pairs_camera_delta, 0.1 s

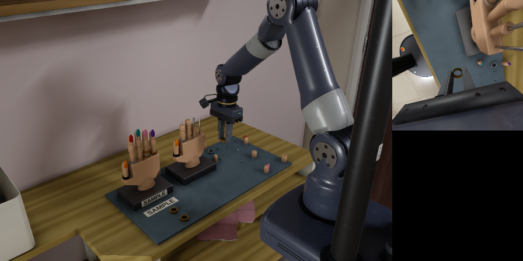R 98 24 1256, -2 91 41, -65 -33 68, 23. Base. Camera 745, -3 -89 -45

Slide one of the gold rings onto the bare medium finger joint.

position x=-25 y=-44 z=-15 rotation rx=-0.9 ry=-0.6 rz=+1.2 grip=-22 | base forward=+0 left=+0 turn_left=+0.0
